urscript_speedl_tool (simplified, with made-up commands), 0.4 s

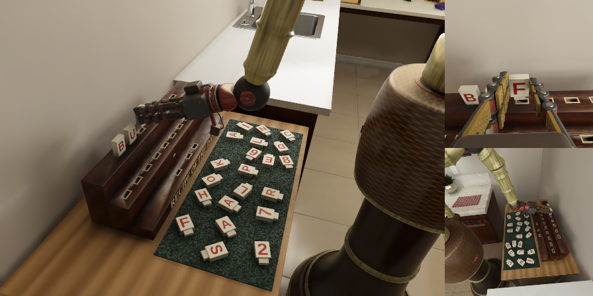R -167 437 733, -90 36 24, 26 2 97, 33. Camera 645, 3 60 80, 100 -5 0

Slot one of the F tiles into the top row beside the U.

speedl(in_tool([-0.002, 0.009, 0.011, -0.05, 0.03, -0.01]), a=5)
rq_move(207)
